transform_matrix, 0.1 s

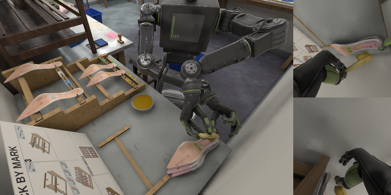R 572 220 847, 96 -2 -28, 5 99 10, 40, tips 15 19 124, 24 74 125, 7 74 125, -10 40 66, -22 39 60. L 647 122 941, 67 72 -20, -38 56 74, 3, tips 15 -40 123, 20 -59 128, 5 -59 125, -12 -58 122, -28 -65 110. Base. Camera 924 -16 1387, -65 -16 -75, -23 97 -1
right matrix: -0.275 0.045 0.961 0.572 0.110 0.994 -0.015 0.220 -0.955 0.102 -0.278 0.847; gripper: 0.040; thumb: 0.015 0.019 0.124; index: 0.024 0.074 0.125; middle: 0.007 0.074 0.125; ring: -0.010 0.040 0.066; little: -0.022 0.039 0.060
left matrix: -0.641 -0.382 0.666 0.647 0.415 0.557 0.719 0.122 -0.646 0.737 -0.198 0.941; gripper: 0.003; thumb: 0.015 -0.040 0.123; index: 0.020 -0.059 0.128; middle: 0.005 -0.059 0.125; ring: -0.012 -0.058 0.122; little: -0.028 -0.065 0.110
base: 0.000 0.000 0.000

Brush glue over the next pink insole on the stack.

right matrix: -0.275 0.045 0.960 0.573 0.110 0.994 -0.016 0.218 -0.955 0.101 -0.278 0.846; little: -0.021 0.039 0.060
left matrix: -0.641 -0.381 0.666 0.647 0.415 0.558 0.719 0.122 -0.646 0.737 -0.199 0.940; gripper: 0.000; thumb: 0.015 -0.052 0.119; index: 0.020 -0.051 0.126; middle: 0.005 -0.057 0.125
